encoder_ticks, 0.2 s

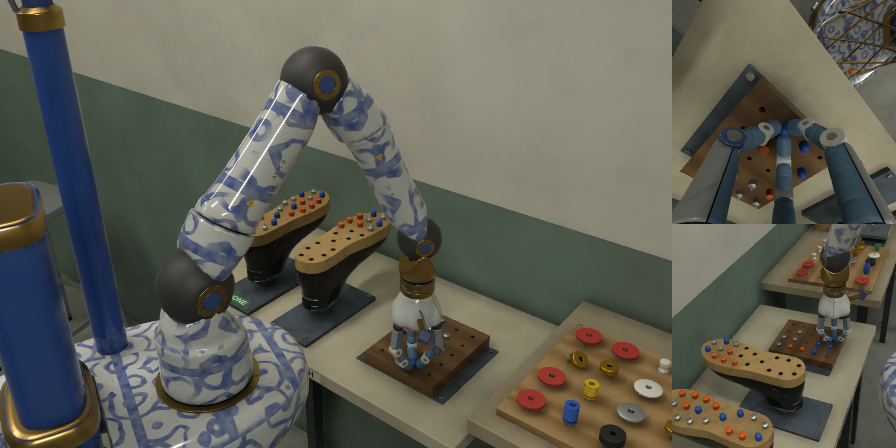R joints -12 34 -14 124 18 25 -144, 433 -2 45, -1 0 -100, -61 79 0, 10, tips 0 -12 147, 11 6 147, -11 6 147. Torso joints 537. Base. Camera -112 -859 862, 37 80 -47, 90 -43 -2
1916,2433,1893,3454,2251,2333,414,10,0,-12,147,11,6,147,-11,6,147,537,0,0,2048

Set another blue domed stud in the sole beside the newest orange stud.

1917,2435,1894,3454,2252,2331,413,0,0,-3,142,-1,-1,140,1,-1,140,536,0,0,2048
